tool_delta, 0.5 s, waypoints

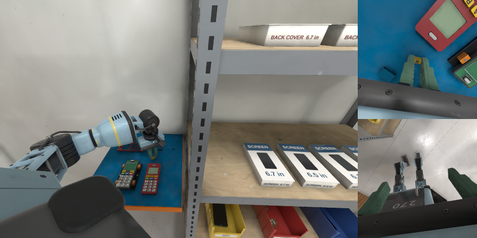R 224 189 -37, 0 100 -1, 78 0 -63, 110. L -126 523 506, -1 100 0, -88 -1 -47, 13. Base. Head 39 32. Camera 547, 0 52 85, 100 0 0

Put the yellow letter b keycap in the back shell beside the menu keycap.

R500500500 L506519466500500564497 B500500500
